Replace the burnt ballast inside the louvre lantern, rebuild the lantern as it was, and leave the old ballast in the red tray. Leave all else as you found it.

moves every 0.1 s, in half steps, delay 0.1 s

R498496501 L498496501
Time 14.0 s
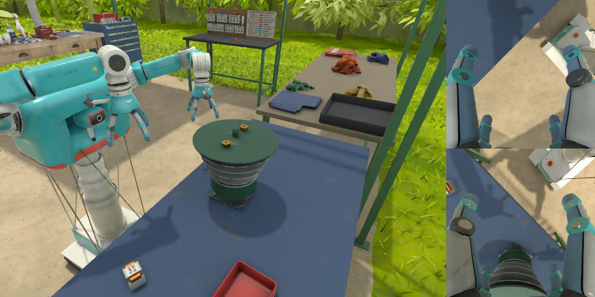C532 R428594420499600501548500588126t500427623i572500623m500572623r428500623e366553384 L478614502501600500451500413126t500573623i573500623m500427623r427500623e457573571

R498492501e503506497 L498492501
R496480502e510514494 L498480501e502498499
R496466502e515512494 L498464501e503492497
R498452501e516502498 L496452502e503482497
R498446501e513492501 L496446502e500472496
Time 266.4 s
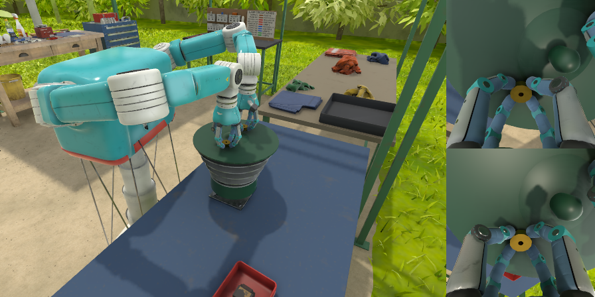C532 R502604422499600500584501445025t500481622i519500622m500519623r481500622e461543363 L519603448500600500446499416025t500519623i519500623m500481623r481500623e512541521

R496498501497414499500e502508499 L496498501500414500500t500505500i506500500m500493500r494500500
R496498501497402499500t500499500 L496496501500400500500
R498498501498398501500t500499500i502500500m500503500r498500500 L498496501499398498500m500496500
R498498501499400503500t500498500i503500500m500503500r498500500 L498496501501400497500t500501500
R498498501500400500500t500498501i503500501m500503500r498500501e501510497 L498498501500400500500
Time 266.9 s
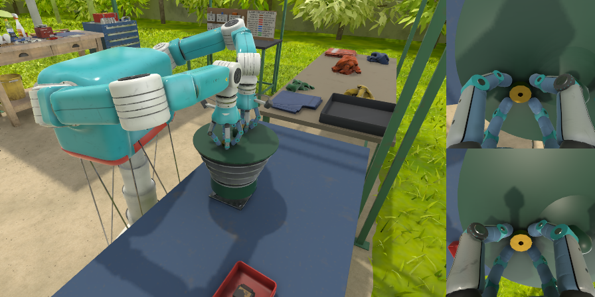C532 R502604422500600499598500518032t500477622i522500622m500522623r477500622e461546362 L518603448501600499519499402037t500525623i525500622m500475623r475500623e511538520

R498498501500398500500t500498501r498500501 L497498499500398500500
R498496501498398501500 L498496501500398500500e491478492
R498496501498398501500i501500500 L498496501500398500500
R498498501497400499500 L498496501500400500500
R498500501498400501500 L498498501500400500500
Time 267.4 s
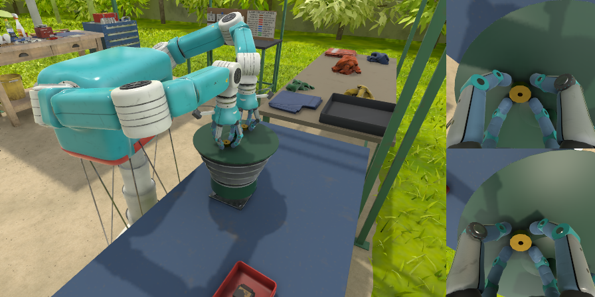C532 R502603422501600499541500591037t500475623i525500623m500525623r475500623e461549362 L518603448501600500591499459038t500525623i525500623m500474623r474500623e509533519

R498496501498398501500m500501500e499506496 L498498501502400499500
R498496501500398500500 L498496501500398500500
R498496501500400500500 L498496501500398500500e485476488
R498498501498398501500 L498496501500398500500
R498498501497398499500 L498496501502400499500
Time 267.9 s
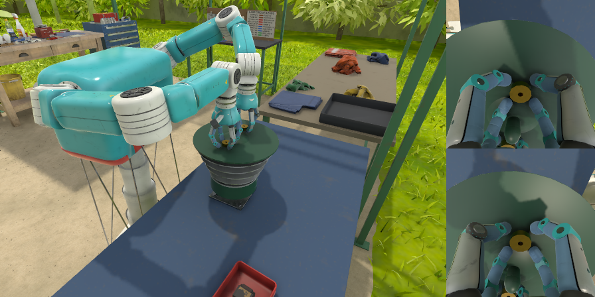C532 R502604422501600501450500586038t500475623i526500623m500526623r475500623e461552361 L518603448500600500586500551038t500525623i525500623m500474623r474500623e506527516

R498498501497400499500 L498498501502400499500
R498496501498406501500e500500500 L498498501500406500500
R498498501500442500500 L498496501500442500500
R498496501500478500500
hold
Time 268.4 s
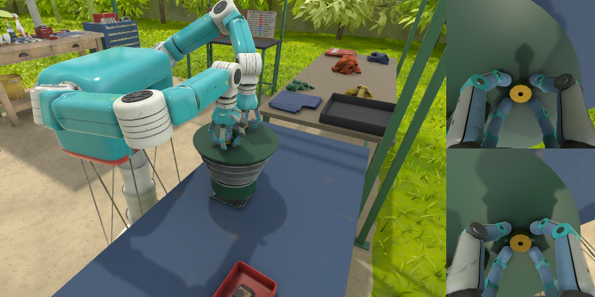C532 R502604422501600501402501522038t500475623i526500623m500526623r475500623e462553361 L518603449500600501521499598038t500525623i525500623m500474623r474500623e502522513

L498498501499500498500
hold
L498496501500500500500
hold
R498498501t500504500i496500500m500497500r504500500 L498498501t500497500i497500500m500504500r504500500
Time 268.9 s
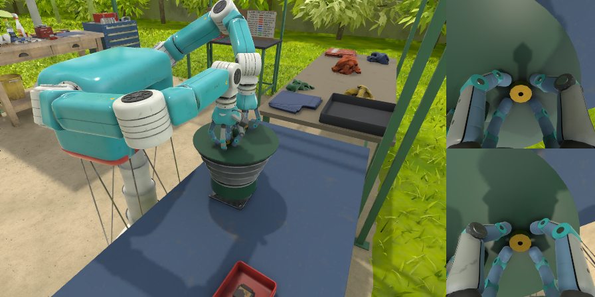C532 R502603422501600501402501520038t500475623i526500623m500526623r475500623e462553361 L518603448500600501520499598038t500525623i525500623m500474623r474500623e502522513

R498498501500504500500i495500500m500496500r505500500 L498498501500504500500t500496500m500505500
R498498501500508500500t500504500m500496500r505500500 L498498501500508500500t500496500i497500500m500505500r505500500
R498498501500510500500t500504500i495500500m500496500r505500500 L498496501500508500500t500496500i496500500m500505500r505500500
R498498501500510500500t500504500i496500500m500496500 L498496501500510500500t500496500m500504500r505500500
R498498501500514500500m500496500 L498498501500514500500i496500500m500503500r503500500
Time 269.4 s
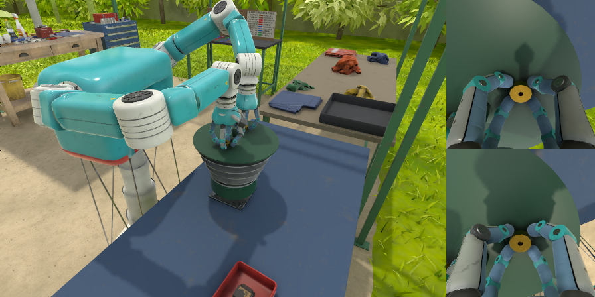C532 R502604422501600501403501525029t500480623i521500623m500522623r480500623e462553361 L518603448500600501524499597028t500521623i522500623m500479623r479500623e502522513

R498498501500522500500t500504498i494500497m500494498r508500497 L498498501500522500500t500497499i496500499m500505498r505500498
R498498501502552499500t500507496i489500494m500490495r513500494 L498498501500552500500t500491496i488500494m500514493r514500493
R498498501502584499500t500511494i484500491m500485492r518500490 L498498501500584500500t500486493i481500490m500521489r520500489
R498496501500598500500t500510495i485500492m500486493r517500491 L498496501498600501500t500490495i486500493m500515492r514500493
R496494501500602500500e499484503 L498496501498602501500
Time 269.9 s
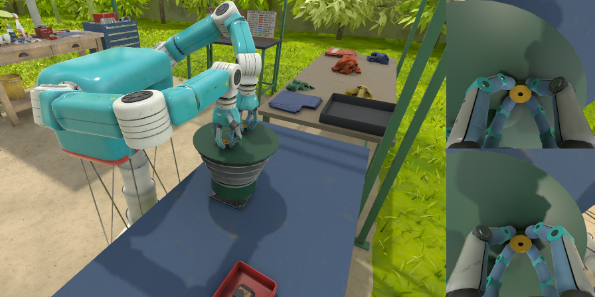C532 R502604422501600501420500561022t500482622i518500622m500518622r482500623e462553361 L519603448500600501560499580021t500518622i518500622m500483622r483500622e504525515

R498494501502602499500t500509496i486500493r516500492 L498496501500600500500m500514493
R498496501501602497500 L498496501499602498500
R498494501502602499500 L498496501500602500500
R498494501500602500500e499486504 L498496501500602500500t500490495i485500493m500516492r514500493
R498496501500602500500 L498496501500600500500t500491495i487500493m500514492r513500493
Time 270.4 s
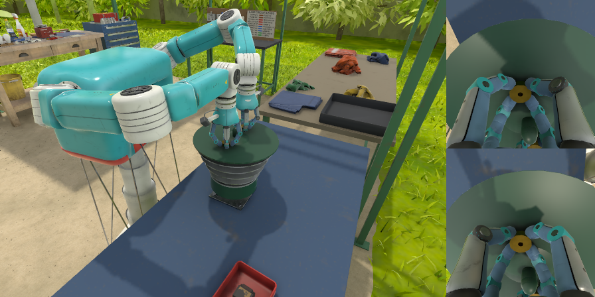C532 R502604422501600500504500600022t500482622i518500622m500518622r482500623e461550361 L518603448501600500600499496021t500518622i518500622m500483622r483500622e508531518

R498494501502602499500 L499496503498600501500t500489494i484500492m500517491r515500492e507514508
R498494501502600499500 L500496500498602501500t500491496i487500494m500514493r513500494
R498496501502600499500e499486504 L500496500500602500500t500490495i486500493m500515492r514500493
R498496501502602499500t500510495i485500493m500486493r517500491 L500496500500600500500t500489494i484500491m500518490r517500491
R498494501502602499500t500509496i486500494m500487494r516500492 L500496500500602500500t500487493i482500490m500520489r519500489
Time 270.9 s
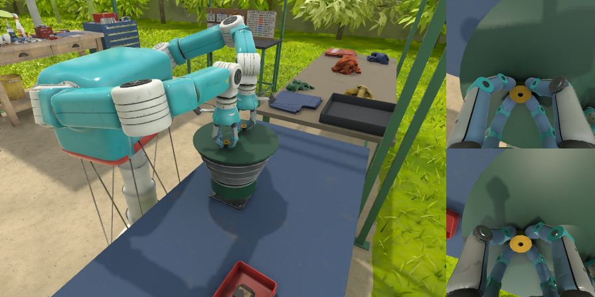C532 R502604422500600499584501554022t500483622i518500622m500518622r482500623e461547362 L518603448500600500554500416021t500517622i518500622m500483622r483500622e510536519

R498494501502602499500 L500496500498602501500i481500489m500521488r520500488
R498496501502602499500i486500493e497482503 L498496501498602501500t500487493i481500490
R498496501500602500500 L500496500499602498500
R498494501500594500500 L499496498500594500500
R498494501499558498500 L499496498500560500500
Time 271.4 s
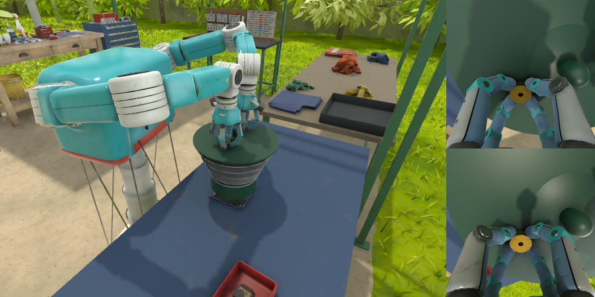C532 R502604422499600500593501462022t500483622i518500622m500518622r482500623e461543363 L518603449500600499462500407021t500517622i517500621m500483622r483500622e512541521

R498496501499522498500
hold
hold
R498494501500494500500t500507497i489500495m500490495r512500494 L497496499500494500500t500489495i486500493m500516492r515500492
R498494501500490500500t500502499i496500498m500496498r504500498 L497496499500490500500t500496499i495500498m500506498r506500498
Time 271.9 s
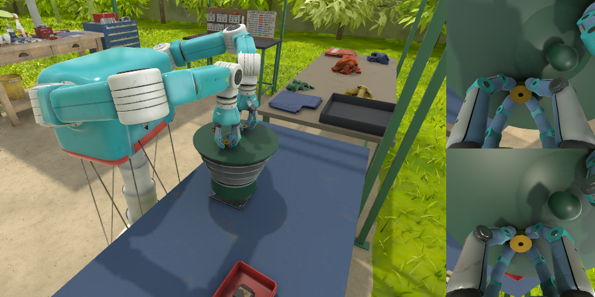C532 R502604422499600499579500439022t500483622i518500622m500518622r482500623e461543363 L518603449500600500439500421021t500517622i517500621m500483622r483500622e512543521

R498496501500482500500t500499500i501500500m500501500r499500500 L498496501500482500500t500501500i501500500m500499500r499500500e497490499
R498496501500472500500t500498500i502500500m500502500r498500500 L498496501500470500500t500502500i502500500m500498500r498500500
R498496501500442500500t500497500i503500500m500503500r497500500 L497498499500442500500t500503500i503500500m500497500r497500500
R498498501498414501500t500496500i504500500m500504500r496500500 L497498499499414498500t500504500i503500500m500496500r496500500
R498498501498402501500t500495500i505500500m500504500r495500500 L498496501499402498500i503500500
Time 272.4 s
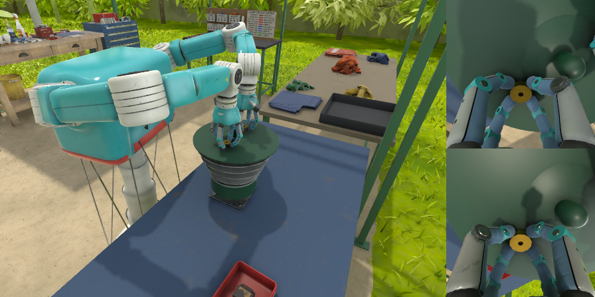C532 R502604422500600500593500463027t500480622i520500622m500520622r480500623e461544363 L519603449500600500463500407027t500520623i520500622m500480623r480500623e512541521

R496498501498398501500i504500501m500504501e502510499 L496496501500398500500m500497500r497500500
R496498501498400501500t500497501i503500501 L496498501500398500500t500502500i502500500m500497500r497500500
R498496501500398500500 L498496501500398500500i502500501m500497500e492478494
R498496501500398500500r499500500 L498496501500400500500t500502500i502500501r498500500
R497498499498400501500i501500500m500501500 L497496499500400500500i502500501
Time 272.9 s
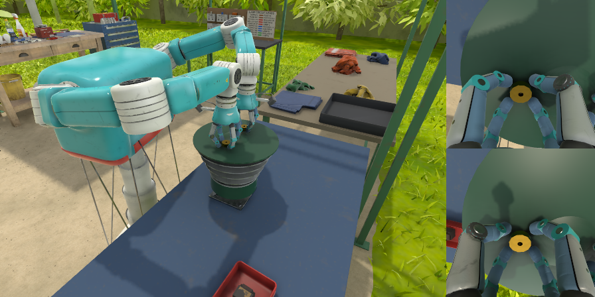C532 R502604422500600499584500554037t500474623i525500623m500525623r475500623e461547362 L518603449500600499554499416035t500524623i524500622m500476623r476500622e510536520

R498498501498400501500e502510499 L498498501500398500500r499500501
R498498501497400499500 L498498501502398499500
R498498501497398499500 L498498501502398499500
R498498501498398501500 L498496501499400498500i501500500
R498498501498398501500e499506498 L498496501500398500500e487476492
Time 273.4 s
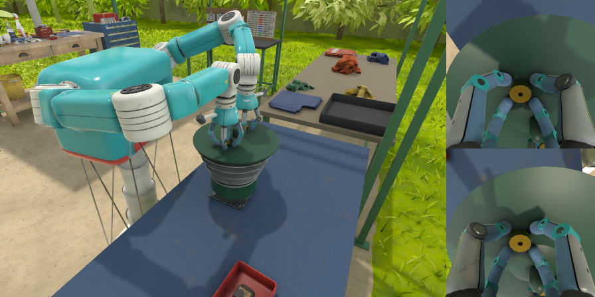C532 R502604422501600499505501600038t500474623i526500623m500526623r474500623e462550361 L518603448501600500600499496038t500526623i525500623m500475623r474500623e508531518

R498496501500400500500 L498496501500400500500
R498496501500398500500 L498496501500398500500
R498498501498398501500 L498498501500398500500
R498498501498400501500 L498498501500400500500
R498496501498406501500e499504498 L498496501502408499500
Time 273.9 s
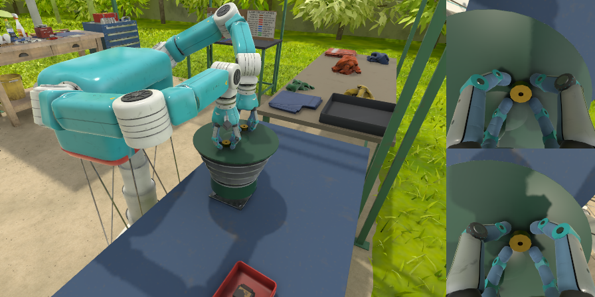C532 R502604422501600501421501561038t500474623i526500623m500526623r474500623e462553361 L518603448500600500560500580038t500526623i526500623m500475623r474500623e504525515

R498496501500440500500 L498496501502440499500
R498498501500480500500
R498498501
hold
Rt500505500i496500500m500496500r504500500 Lt500497500i496500500m500503500r505500499
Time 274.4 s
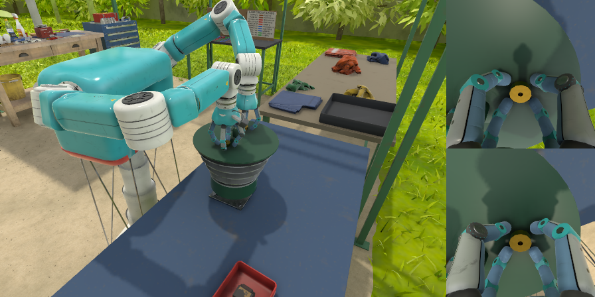C532 R502604422501600501402500520038t500474623i526500623m500526623r474500623e462554361 L519603449500600501520499598038t500526623i526500623m500475623r474500623e502523514

R498496501499504498500i495500500m500495500 L498496501500502500500t500496500i495500500m500504500
R498498501499506498500t500506500i495500500r504500500 L498498501500506500500r505500500
R498498501500508500500t500505500i495500500m500495500r504500500 L498498501500510500500t500496500i495500500m500504500r504500500
R498498501500510500500t500501500i498500500m500498500r502500500 L498498501500512500500t500496500i496500500m500504500r504500500
R498496501500514500500t500505498i493500497m500493498r507500498 L498496501500514500500t500500501i499500500m500501500r501500500
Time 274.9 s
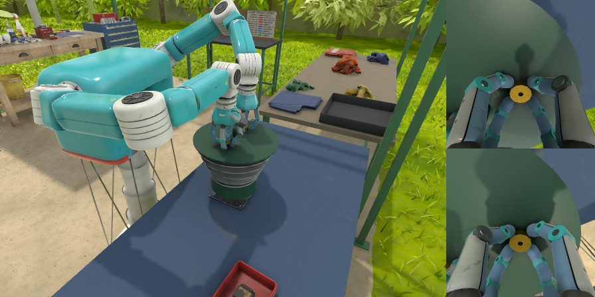C532 R502604422501600501403501525026t500481624i520500623m500520623r479500623e462554360 L518603448500600501525499597028t500521623i520500623m500479623r480500623e503523514

R498496501500524500500t500510494i485500492m500486493r514500493 L498496501500522500500t500496498i492500496m500507497r508500496
R498498501502554499500t500515492i480500489m500481489r519500490 L498498501498552501500t500490495i483500492m500515493r517500492
R498496501502584499500m500482490e497490499 L498498501498584501500t500489495i483500492m500515493r517500492
R498494501500598500500 L498496501499598498500
R498494501500602500500r518500490 L498496501499602498500t500491496
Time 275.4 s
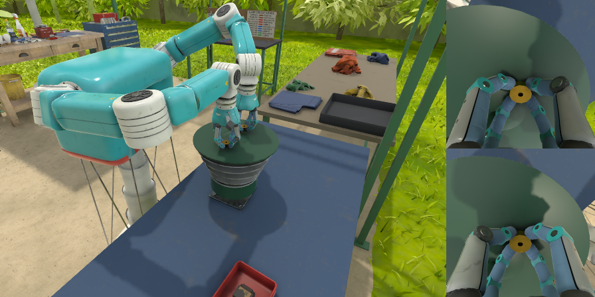C532 R502604422501600501427500568020t500483622i517500622m500517622r483500622e462553360 L518603448500600500568500573023t500518622i518500622m500482622r483500622e505526515

R498496501502600499500m500482490 L498496501500600500500i484500492m500514493r516500492
R498496501502602499500i481500490m500481490r519500490e499484503 L498496501500602500500m500515493
R498494501502602499500t500514493 L498496501500602500500t500491495i483500491m500515492
R498494501502600499500i480500489m500480489r519500489 L498496501500600500500t500490495m500516492r517500491
R498494501502600499500r520500489 L498496501500600500500i482500491
